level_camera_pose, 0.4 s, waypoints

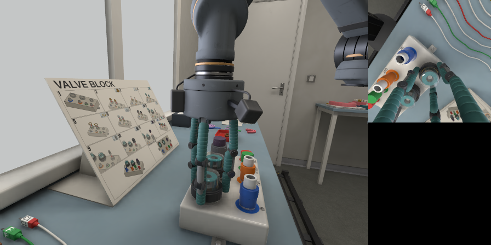R 50 195 314, 1 100 0, -40 1 -92, 57. Camera 269, 1 22 97, 100 -3 0
R513549328501600500460501408057

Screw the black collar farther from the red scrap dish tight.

R513549328501600500453500411048
